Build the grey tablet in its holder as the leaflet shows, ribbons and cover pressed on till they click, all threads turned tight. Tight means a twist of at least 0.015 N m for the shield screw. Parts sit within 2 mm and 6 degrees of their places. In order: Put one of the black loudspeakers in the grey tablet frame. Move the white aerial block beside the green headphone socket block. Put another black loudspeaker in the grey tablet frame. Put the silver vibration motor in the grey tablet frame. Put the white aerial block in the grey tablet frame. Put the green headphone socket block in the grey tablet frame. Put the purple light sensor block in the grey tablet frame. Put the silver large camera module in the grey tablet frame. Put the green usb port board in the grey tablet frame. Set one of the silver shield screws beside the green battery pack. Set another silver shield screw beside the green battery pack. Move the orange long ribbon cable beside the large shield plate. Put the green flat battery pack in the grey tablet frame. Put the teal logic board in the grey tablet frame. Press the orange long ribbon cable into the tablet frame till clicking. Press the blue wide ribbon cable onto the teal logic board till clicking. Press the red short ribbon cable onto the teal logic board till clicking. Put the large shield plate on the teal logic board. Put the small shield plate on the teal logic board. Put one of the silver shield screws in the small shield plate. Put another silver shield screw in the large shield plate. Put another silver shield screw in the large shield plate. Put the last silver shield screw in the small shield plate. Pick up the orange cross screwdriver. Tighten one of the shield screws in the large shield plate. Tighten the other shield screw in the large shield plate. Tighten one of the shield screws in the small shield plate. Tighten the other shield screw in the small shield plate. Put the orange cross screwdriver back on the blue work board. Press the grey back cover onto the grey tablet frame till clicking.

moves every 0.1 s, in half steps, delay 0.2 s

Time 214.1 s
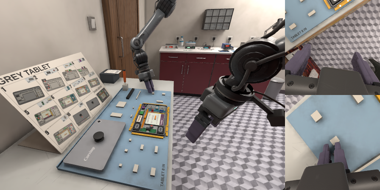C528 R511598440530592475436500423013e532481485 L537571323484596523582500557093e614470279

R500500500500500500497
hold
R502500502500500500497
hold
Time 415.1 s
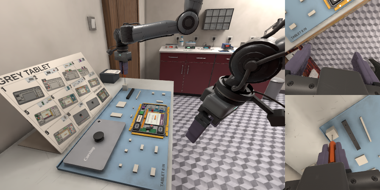C528 R468572452500600500583500444016e549503431 L537571323484596523582500557093e614470279

R500532500
R500536500
R500532500
R500520500
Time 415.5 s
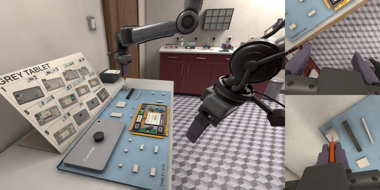C528 R468576452500600500582500443016e548503428 L537571323484596523582500557093e614470279

hold
hold
hold
R500500500500500500508
R500500500500500500510 L496500500500500500496
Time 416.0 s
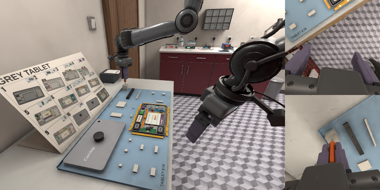C528 R468580452500600500583500444016e546502426 L537571323484596523582500557093e614470279

R500500500500500500508 L478504504498498498500
R500496500 L455508510498496496500
R500482502 L423512519495494494496
R500462502 L404516523493494493500
R498440502 L394518526493494493496e417586556
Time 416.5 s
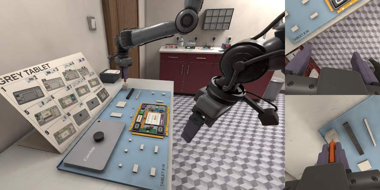C528 R468579452500600500583500444018e546502426 L532572324485596522581499558089e611475281

R498426500 L394518526493492493500e411578564
R502436500 L394518526493492493496e405568561
R502454500 L400516523493492493500e406552551
R500476498 L439510513494496497496e440528529
